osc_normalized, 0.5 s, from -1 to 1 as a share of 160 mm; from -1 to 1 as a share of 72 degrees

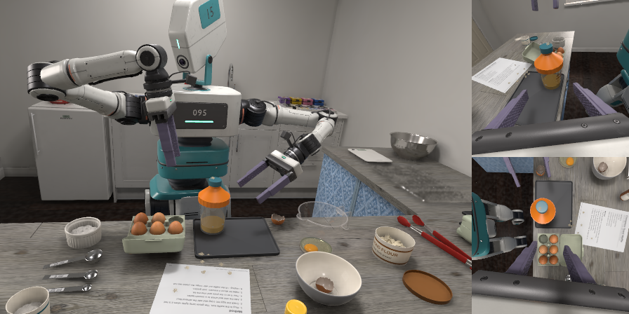R 404 -115 250, 5 20 -98, 97 -25 -1, 64. L 370 134 117, 17 -83 -53, -98 -20 0, 110. Base. Camera 1180 -193 537, -89 30 -34, 28 96 8

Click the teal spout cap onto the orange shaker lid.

done
